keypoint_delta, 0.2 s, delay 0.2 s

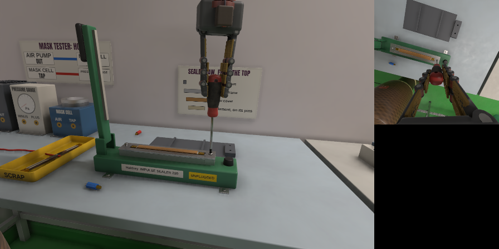R 66 51 485, 0 100 1, 99 0 13, 31. Base. Camera 296, 1 29 96, 100 -3 0

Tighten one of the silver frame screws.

R499503500533500505472499493 B500500500
